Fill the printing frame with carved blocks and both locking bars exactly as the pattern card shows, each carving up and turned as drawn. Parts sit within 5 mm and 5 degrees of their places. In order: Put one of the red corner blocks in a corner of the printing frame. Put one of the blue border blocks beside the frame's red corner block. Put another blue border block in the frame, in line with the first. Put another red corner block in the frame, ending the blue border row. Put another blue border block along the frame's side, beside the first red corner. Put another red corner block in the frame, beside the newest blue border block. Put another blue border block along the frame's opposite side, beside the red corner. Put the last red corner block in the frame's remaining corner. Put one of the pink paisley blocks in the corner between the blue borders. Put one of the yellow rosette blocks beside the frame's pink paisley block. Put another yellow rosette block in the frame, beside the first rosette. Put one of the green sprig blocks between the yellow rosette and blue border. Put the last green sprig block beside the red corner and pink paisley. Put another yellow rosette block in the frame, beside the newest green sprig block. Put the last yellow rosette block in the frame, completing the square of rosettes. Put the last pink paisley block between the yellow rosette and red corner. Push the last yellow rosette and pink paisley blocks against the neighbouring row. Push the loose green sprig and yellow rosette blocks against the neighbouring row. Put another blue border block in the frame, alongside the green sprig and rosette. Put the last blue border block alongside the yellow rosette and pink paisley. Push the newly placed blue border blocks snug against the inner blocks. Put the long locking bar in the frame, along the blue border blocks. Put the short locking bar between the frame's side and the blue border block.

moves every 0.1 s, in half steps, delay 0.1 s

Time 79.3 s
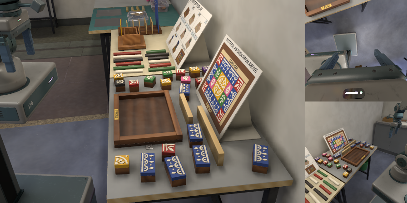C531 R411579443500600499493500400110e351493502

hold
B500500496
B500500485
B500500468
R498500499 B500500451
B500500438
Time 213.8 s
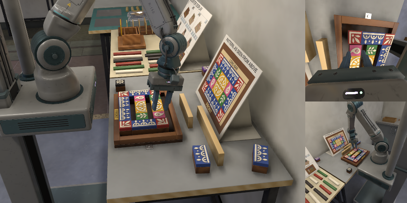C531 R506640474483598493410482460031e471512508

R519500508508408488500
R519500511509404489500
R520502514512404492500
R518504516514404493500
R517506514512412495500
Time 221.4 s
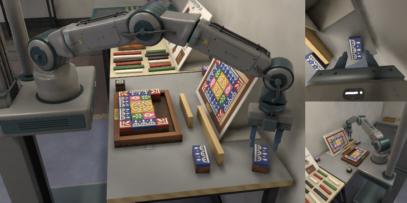C531 R579642423500600500596500473053e499558451

R499538502
R499548502
R502542501498500499500
R500528500
R500514500
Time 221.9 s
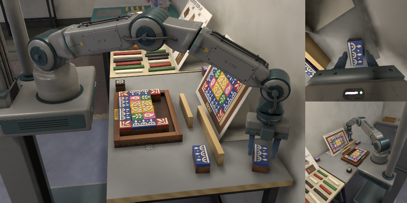C531 R579651423501600499596499473053e501562451

R500502500
hold
R500498500500500500460
R500500500500500500460
R500500500500500500460
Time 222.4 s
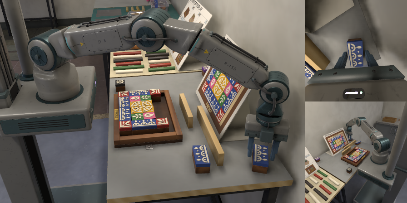C531 R579651423501600499596499473041e501562451

R500500500500500500490
R500500500500500500490
R500500500500500500490
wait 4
R497482500500502500500
R493462502500504500500
R472442502500516500500
R445436506500530500500
R413438510500550500500
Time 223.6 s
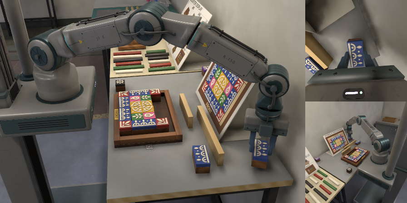C531 R575644423501600499594499465041e496549452

R388450520502566501500
R376468528502578501500e438386544
R378480535502582501500
R384490543500582503500
R392494549500582503500
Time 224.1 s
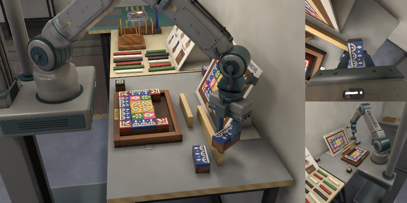C531 R547634429502600499556499417041e481522462

R401498560502582501500
R409498567502582501500
R418500574502582501500
R425500581502582501500
R433502590502582501500
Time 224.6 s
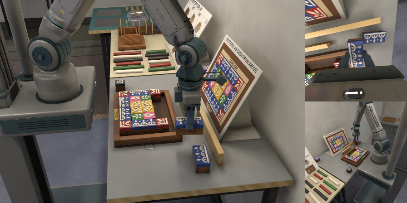C531 R524634446501600500487500401041e470509477

R441502597500582503500
R450502605500582503500
R457504611500582500500
R467504619500582500500
R474504623500582500500
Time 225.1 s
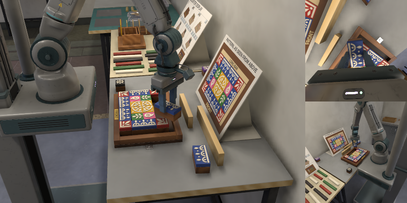C531 R510635472501600500424500435041e462504495

R484504620502576501500
R489502612502566501500
R493502581500548500500
R498500548500528500500
R500500521501512498500
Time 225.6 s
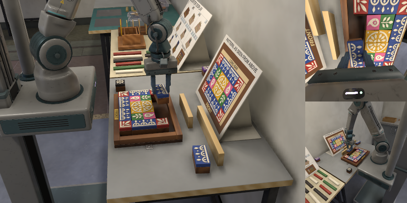C531 R507636498500600499401500485041e457505511

hold
hold
hold
R501508498
R500520500
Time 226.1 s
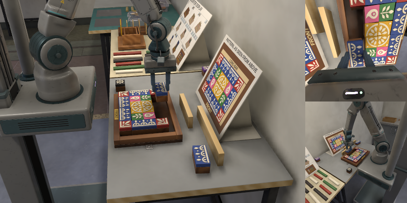C531 R507636500501600500401501488041e457505511

R500536500
R500546500
R500548500
R500542500
R499526502
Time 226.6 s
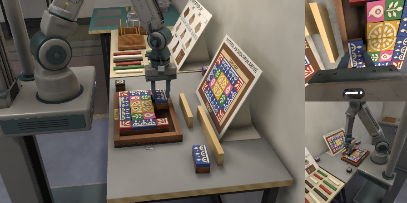C531 R507646500501600500401501488041e466510512

R499512502
R499504502
R500504500500500500515
R500502500500500500505
hold
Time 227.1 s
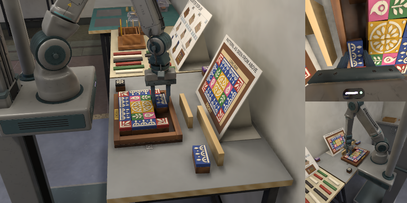C531 R507649500501600500401501488055e468511512

hold
hold
hold
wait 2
R500488500
R500474500
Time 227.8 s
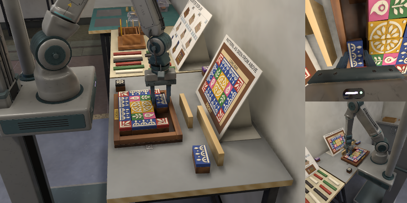C531 R507648500501600500401501488046e467511512

R501462498
R504460493
R511470472500502500500
R519482448502502501507e506498484
R531494418499504502500e528508471
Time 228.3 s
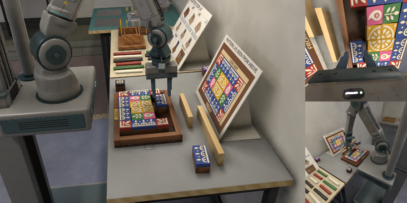C531 R509640495501600500401501489046e463507510

R538500401499504502500e538514459
R541500390500504500500e543518450
R541500385500504500500
R542500386500504500500
R544500385500504500500
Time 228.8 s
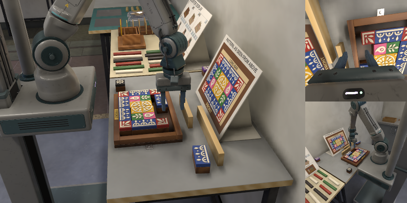C531 R519640468500600500400500492053e473512498

R544500385500504500500
R541500385498504499500
R542502386498504499500
R541504388
R539506396500504500500
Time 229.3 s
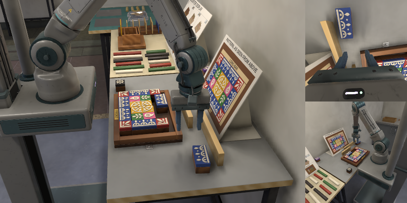C531 R530640438500600500400500495053e484521483

R533508410
R523506436
R514504462498502499500
R507502485
hold
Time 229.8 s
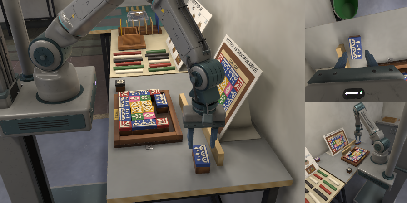C531 R535642424500600500400500498053e489527474

hold
hold
R500518500
R500538500
R498548499
R500542500
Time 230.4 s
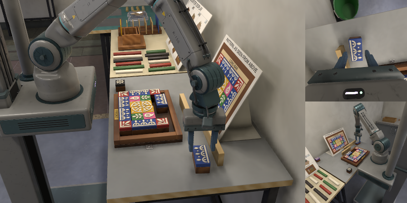C531 R535647423500600499400500498053e491530473

R499528502
R500512500
R500502500
R500500500
R500500500500500500460
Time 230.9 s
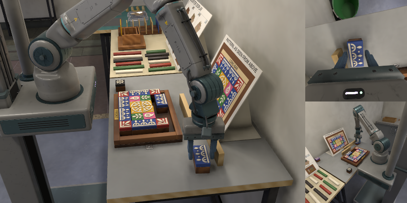C531 R535651423500600499400500498053e492532472

R500500500500500500460
R500500500500500500460
R500500500501500498490
R500500500501500498490
R500500500500500500490
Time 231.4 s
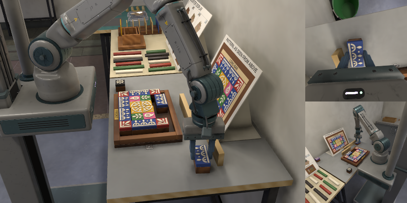C531 R535651423501600500400501498041e492532471

hold
hold
hold
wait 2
R499484502
R498470506
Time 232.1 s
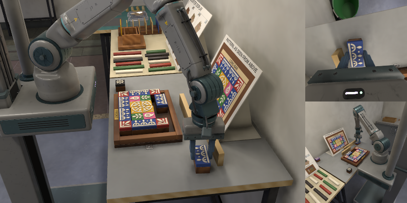C531 R535651423500600499400500498041e492532472

R489456522500498500500
R479452546
R465452578500496500500
R452456602500494500500
R444464618500494500500
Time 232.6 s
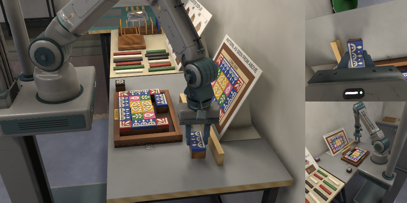C531 R530641435501600499400501495041e482519482

R443470622502494501500
R441478624502494501500
R443486622502494501500e440460564
R445496613502494501500e448470558
R454502600e457478544
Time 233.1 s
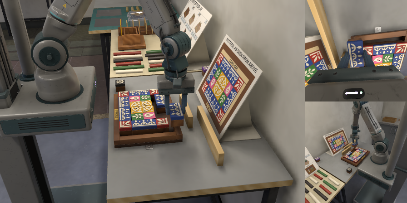C531 R515635466501600500400501490041e467507498

R467504569499498502500e469486526
R480502541500498500500e483492514
R491502516
hold
R500500500
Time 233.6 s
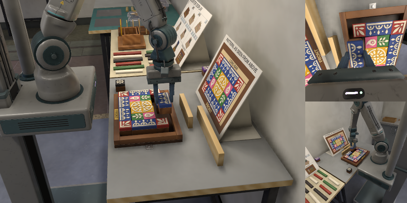C531 R509636479501600500401501488041e462505502

hold
hold
hold
R500508500
R500520500
R500536500
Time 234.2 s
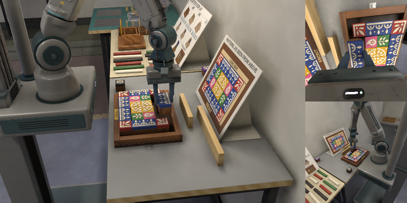C531 R509637479501600500401501488041e464506502

R501546498
R500548500
R500542500
R499526502
R499512502
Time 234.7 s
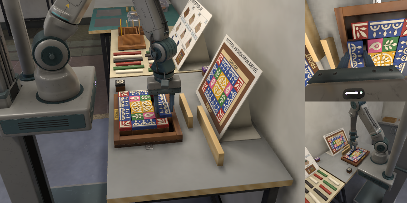C531 R509648479501600500401501488041e473512500

R499504502
R500502500500500500515
R500502500500500500505
hold
R500500500
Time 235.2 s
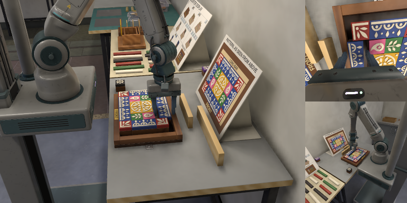C531 R509649479501600500401501488045e473512500

hold
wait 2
R500488500
R500474500
R500462500500498500500
R500460503499492502500
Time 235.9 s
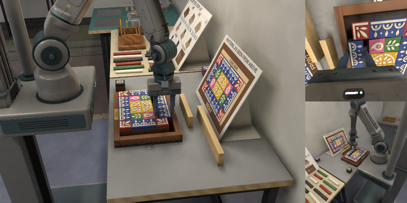C531 R509645479501600500401501488046e470510501

R503470505499476502500
R507484511500456500528
R513494516500434500500
R516498519500416500500
R516500524500406500500
